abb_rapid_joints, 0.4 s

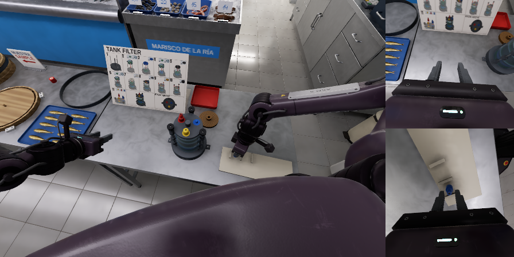R joints 87 67 -125 117 -56 -17 93, 334 -294 57, 0 0 -100, -66 75 0, 26. L joints 91 78 -121 124 -17 -21 -92, 496 216 187, 63 -33 -70, -47 -88 0, 40. Torso joints 877. Base. Head -17 58. Camera 120 -20 713, 50 -15 -85, -29 -96 0
T_ROB_R: MoveAbsJ [86.9,67.4,-125.3,116.9,-55.5,-17.2,92.9], vmax, fine, tool0;
T_ROB_R: g_MoveTo 26.3;
T_ROB_L: MoveAbsJ [90.7,78.3,-120.6,123.8,-16.7,-20.9,-91.9], vmax, fine, tool0;
T_ROB_L: g_MoveTo 40.1;
Set_torso [876.6];
Set_base [0.0,0.0,0.0];
Set_head [-16.9,58.3];

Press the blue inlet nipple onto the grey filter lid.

T_ROB_R: MoveAbsJ [80.9,66.5,-121.6,114.2,-53.8,-18.6,90.9], vmax, fine, tool0;
T_ROB_L: MoveAbsJ [90.6,78.2,-120.7,123.7,-16.4,-20.9,-92.0], vmax, fine, tool0;
Set_torso [877.8];
Set_base [0.1,0.0,0.0];
